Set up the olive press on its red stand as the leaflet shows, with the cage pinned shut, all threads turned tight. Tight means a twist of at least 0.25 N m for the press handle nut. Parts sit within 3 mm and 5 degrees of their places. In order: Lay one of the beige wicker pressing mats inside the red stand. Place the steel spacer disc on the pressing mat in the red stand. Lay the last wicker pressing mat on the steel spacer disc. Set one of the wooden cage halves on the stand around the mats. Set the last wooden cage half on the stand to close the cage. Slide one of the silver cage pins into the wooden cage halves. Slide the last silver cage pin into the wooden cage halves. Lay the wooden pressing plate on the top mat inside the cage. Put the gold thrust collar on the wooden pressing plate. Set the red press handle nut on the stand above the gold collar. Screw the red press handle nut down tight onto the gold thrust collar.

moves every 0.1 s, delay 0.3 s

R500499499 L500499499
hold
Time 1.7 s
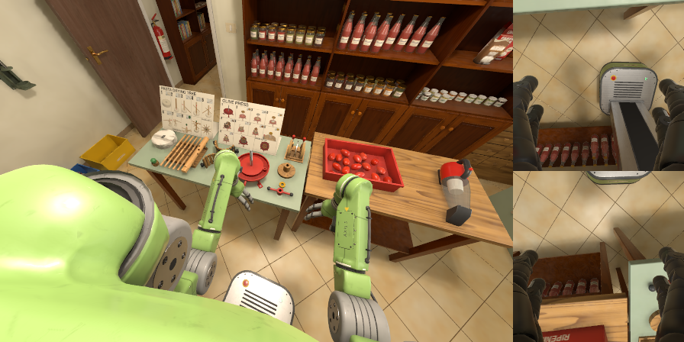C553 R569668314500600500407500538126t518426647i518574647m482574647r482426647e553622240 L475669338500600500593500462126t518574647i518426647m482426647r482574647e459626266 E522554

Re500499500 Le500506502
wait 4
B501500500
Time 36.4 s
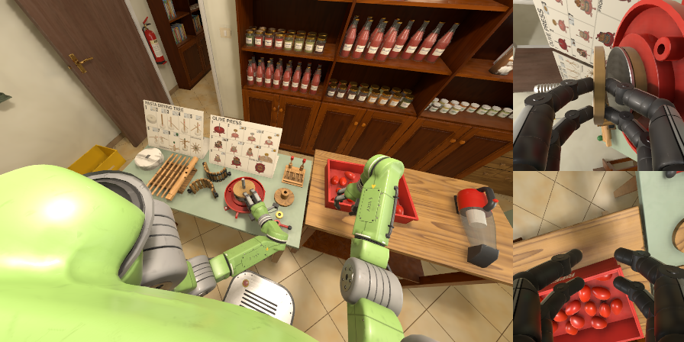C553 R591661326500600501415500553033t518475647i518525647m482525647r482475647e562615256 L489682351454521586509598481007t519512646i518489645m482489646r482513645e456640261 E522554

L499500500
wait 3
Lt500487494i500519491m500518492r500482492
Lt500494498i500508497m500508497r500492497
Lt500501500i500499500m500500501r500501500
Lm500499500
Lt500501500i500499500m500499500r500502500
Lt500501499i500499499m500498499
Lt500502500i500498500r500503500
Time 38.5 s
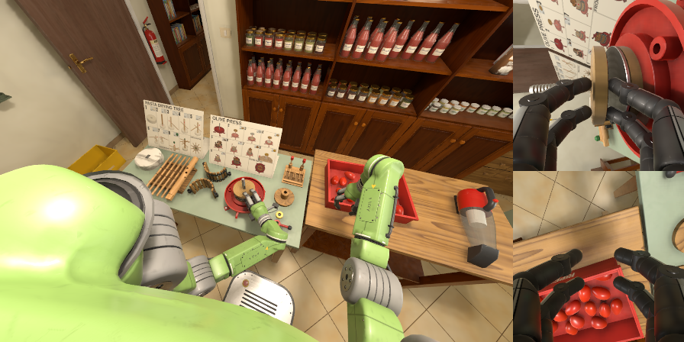C553 R591661326500600501415500553033t518475647i518525647m482525647r482475647e562615256 L489682350454522586509598480016t519517646i518485646m482485646r482518645e455640261 E522554

L512477496495501500500t500501500i500498500m500497500
L514469515490501499500t500502500i500497500m500496500r500499500
L516464533485501499500t500502501i500497501m500497501r500501501
L516462545481503500500t500502501m500498501
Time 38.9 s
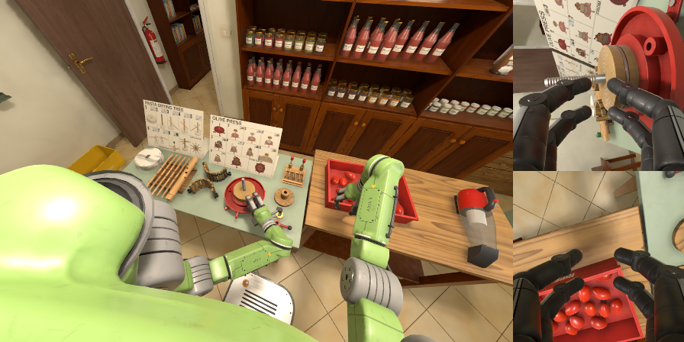C553 R591661326500600501415500553033t518475647i518525647m482525647r482475647e562615256 L494676345455525586509597477016t519517646i518484646m482484646r482518646e455639261 E522554

L509462551476505499500i500498501
L499465552472507498500i500499500
L482475544468510496500
L466487532466512495500
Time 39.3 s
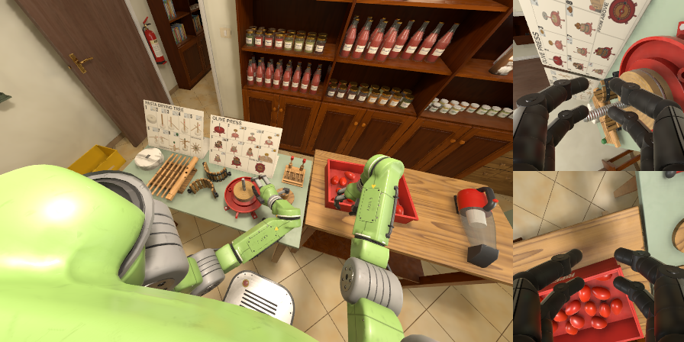C553 R591661326500600501415500553033t518475647i518525647m482525647r482475647e562615256 L500661363458549577508586450022t519519647i518481647m482481647r482519647e465635268 E522554

L454498521466514494500
L446506514466515493500
L442512511468516491500
L440515510469515489500
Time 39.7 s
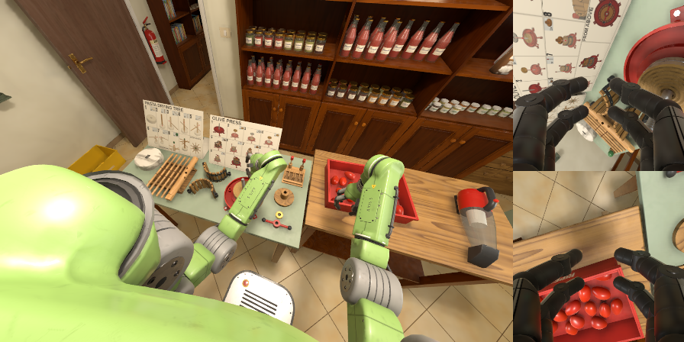C553 R591661326500600501415500553033t518475647i518525647m482525647r482475647e562615256 L487656377474583549501551414023t519519647i518481646m482481647r482519647e468628282 E522554

L439518507475513490500
L438520504482510492500
L439525500489506495500
L442526497495503497500
